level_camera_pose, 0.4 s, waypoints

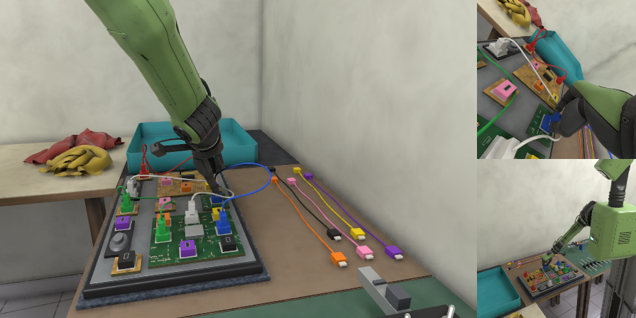R -59 287 657, 23 96 13, -16 -9 98, 5, tips 13 33 124, 16 62 126, 7 45 63, -10 43 55. Base. Camera 359, 0 32 95, 100 1 0
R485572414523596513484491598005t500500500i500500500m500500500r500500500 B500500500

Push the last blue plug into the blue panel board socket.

R486573413525596513482492598000t506534484i506467483m500499501r500499500
